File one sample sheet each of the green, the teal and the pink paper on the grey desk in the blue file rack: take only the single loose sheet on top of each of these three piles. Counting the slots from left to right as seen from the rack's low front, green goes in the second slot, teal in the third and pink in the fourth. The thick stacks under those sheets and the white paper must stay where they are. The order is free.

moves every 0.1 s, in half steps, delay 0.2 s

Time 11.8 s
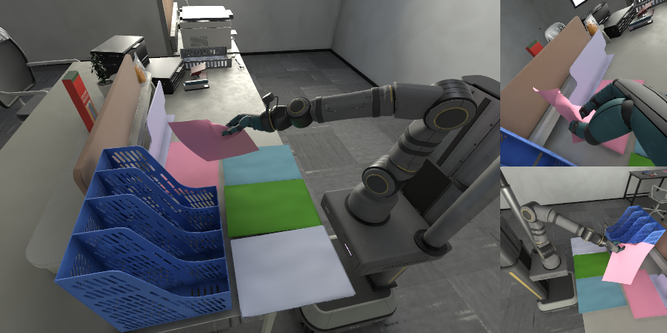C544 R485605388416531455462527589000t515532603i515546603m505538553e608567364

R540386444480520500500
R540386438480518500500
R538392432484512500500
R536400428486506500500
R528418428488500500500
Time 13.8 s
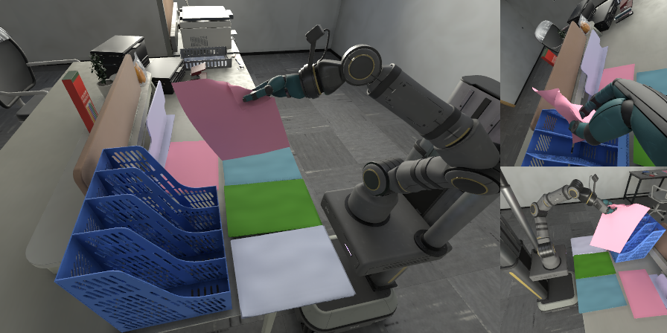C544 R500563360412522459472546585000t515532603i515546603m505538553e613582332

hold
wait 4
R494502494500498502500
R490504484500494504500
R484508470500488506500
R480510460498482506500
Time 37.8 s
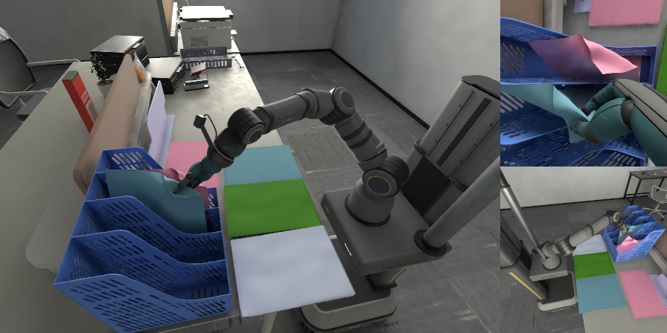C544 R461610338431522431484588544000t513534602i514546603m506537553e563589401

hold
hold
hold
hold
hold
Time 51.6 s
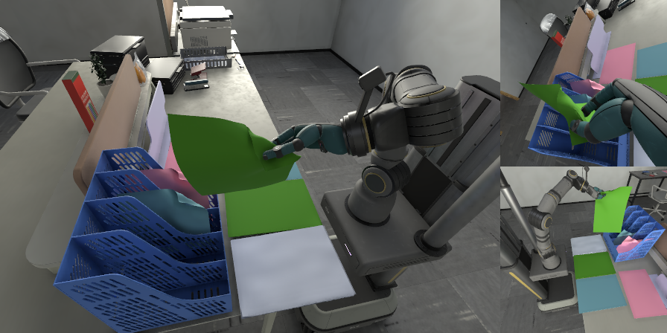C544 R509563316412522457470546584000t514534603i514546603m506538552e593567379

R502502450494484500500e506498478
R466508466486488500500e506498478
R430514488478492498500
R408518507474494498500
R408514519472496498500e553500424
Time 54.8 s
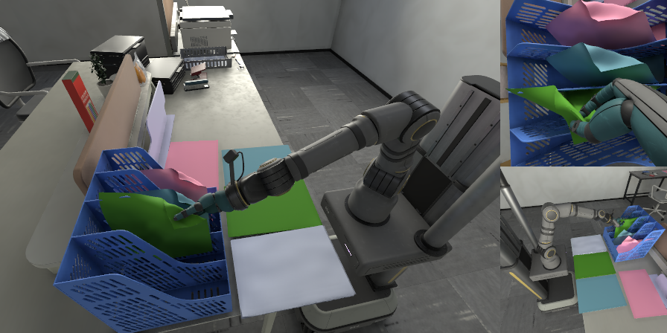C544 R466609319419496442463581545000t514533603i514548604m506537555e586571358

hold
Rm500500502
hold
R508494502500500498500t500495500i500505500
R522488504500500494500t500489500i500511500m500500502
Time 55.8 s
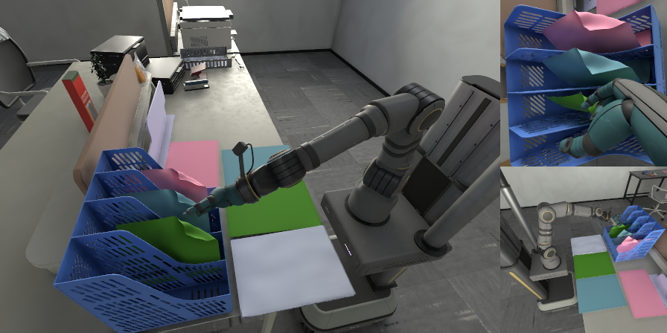C544 R473605321418501442468583546035t512507604i513573606m505536562e590568363

R580460517504500478500
R564468512504500482500
R548476510502500486500
R532484506502500490500
hold
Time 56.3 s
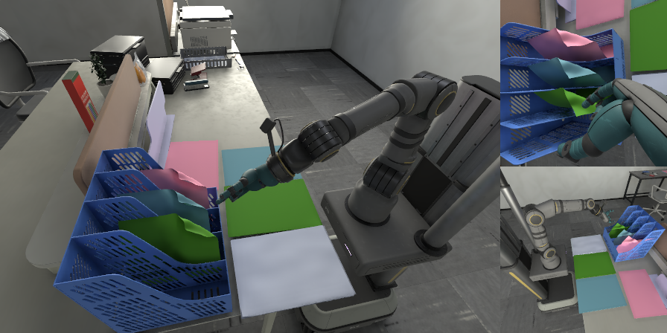C544 R490597324419514443481585549039t512503604i513575606m505536563e602566374

hold
hold
hold
hold
hold
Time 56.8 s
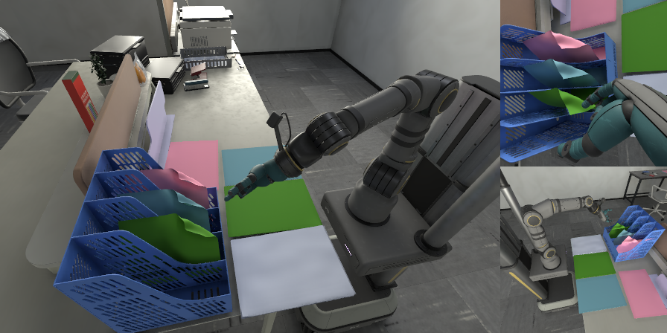C544 R493596324420517443483585549040t512503604i513575606m505536563e604566376

hold
hold
hold
hold
hold
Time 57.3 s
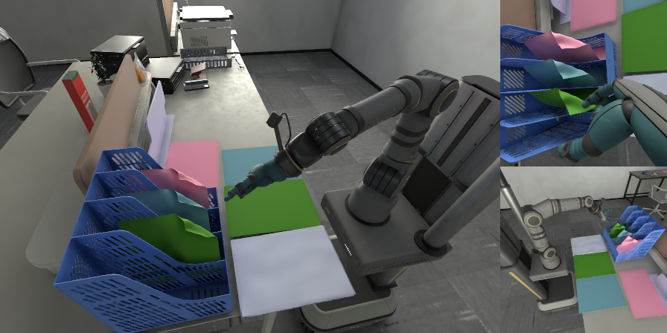C544 R493596324420517443483585549040t512503604i513575606m505536563e604566376

done
